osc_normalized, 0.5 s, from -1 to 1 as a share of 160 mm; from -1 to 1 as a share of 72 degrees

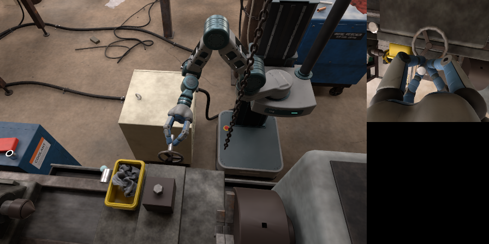R 449 -464 949, 95 -16 -26, 29 79 55, 11, tips 0 -21 157, 9 0 155, 0 9 155, -21 0 156. Camera 889 -354 1773, -55 -8 -83, -10 99 -3

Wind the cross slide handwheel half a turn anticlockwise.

[-0.001, -0.001, 0.000, 0.000, 0.000, 0.000, 0.42, 0.006, -0.225, 0.088, 0.300, 0.000, 0.175, 0.000, 0.363, 0.214, -0.334, 0.000, 0.186]
